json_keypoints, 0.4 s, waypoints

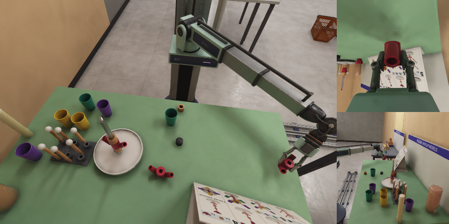R 809 494 76, 53 -45 -72, 65 76 0, 39. Base. Camera 1118 -15 815, -57 -6 -82, -13 99 2
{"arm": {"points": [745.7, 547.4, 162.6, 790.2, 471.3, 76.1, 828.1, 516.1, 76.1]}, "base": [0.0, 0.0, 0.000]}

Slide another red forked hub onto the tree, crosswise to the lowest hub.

{"arm": {"points": [745.4, 408.7, 250.3, 799.2, 340.2, 164.2, 827.5, 380.5, 163.9]}, "base": [0.0, 0.1, 0.000]}
